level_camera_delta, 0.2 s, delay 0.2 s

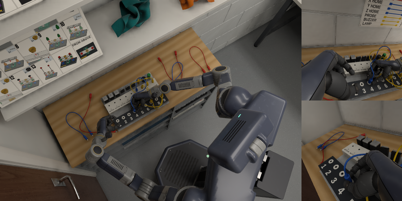R -84 1384 415, -35 66 -67, -89 -1 46, 2, tips 18 35 124, 17 59 125, 7 44 66, -10 42 59, -22 41 53. L -172 1245 310, 60 69 39, 54 0 -84, 11, tips 15 -28 124, 15 -65 126, 6 -43 74, -10 -41 66, -22 -39 60. Base. Camera 1444, 1 95 32, 100 -1 0

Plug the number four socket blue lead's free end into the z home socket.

R500497499500500500509t496494501i498505500m500499507r500498507l500499506 L500500500500500500501t500500500i500500500m500500500r500500500l500500500 B500500500
